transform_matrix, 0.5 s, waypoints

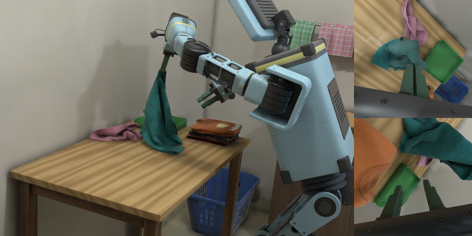R 476 -207 971, 71 33 -62, 23 73 65, 40. L 608 -40 1132, 26 0 -97, 41 -91 11, 2. Base. Camera -240 1806 1461, 37 -89 -26, -91 -40 8
right matrix: -0.670 0.229 0.706 0.476 0.600 0.727 0.334 -0.207 -0.437 0.648 -0.624 0.971; gripper: 0.040
left matrix: 0.875 0.410 0.256 0.608 0.425 -0.905 -0.001 -0.040 0.232 0.110 -0.967 1.132; gripper: 0.002
base: 0.000 0.000 0.000

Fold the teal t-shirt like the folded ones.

right matrix: -0.582 -0.058 0.811 0.499 0.429 0.825 0.367 -0.190 -0.691 0.562 -0.455 0.970
left matrix: 0.875 0.410 0.257 0.608 0.424 -0.906 -0.001 -0.040 0.232 0.110 -0.966 1.131
base: -0.001 -0.001 0.001
